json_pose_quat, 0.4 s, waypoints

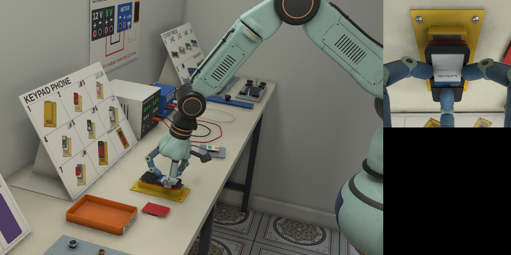R 524 189 36, 22 3 -98, 36 93 11, 33, tips 0 -27 132, 22 15 132, -18 10 129. Base. Camera 17 1185 654, 37 -85 -38, -90 -44 9
{"arm": {"position": [0.524, 0.189, 0.036], "rotation": [0.104, 0.187, 0.976, 0.036], "gripper": 0.033, "thumb": [0.000, -0.027, 0.132], "index": [0.022, 0.015, 0.132], "middle": [-0.018, 0.010, 0.129]}, "base": [0.000, 0.000, 0.000]}

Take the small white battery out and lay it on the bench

{"arm": {"position": [0.524, 0.189, 0.044], "rotation": [0.104, 0.183, 0.977, 0.037], "gripper": 0.017, "thumb": [0.000, -0.020, 0.130], "index": [0.016, 0.008, 0.128], "middle": [-0.017, 0.010, 0.128]}}
